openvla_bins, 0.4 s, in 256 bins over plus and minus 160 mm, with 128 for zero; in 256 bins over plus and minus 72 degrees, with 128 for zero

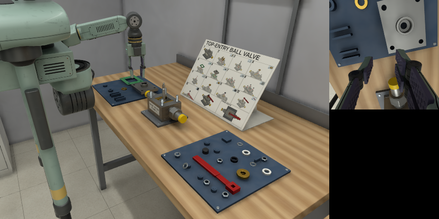R -132 -174 1250, 1 89 45, 95 -15 28, 38. Base. Camera 534, 0 -89 -46

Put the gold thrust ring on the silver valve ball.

74 128 189 128 135 133 80 128 128 128
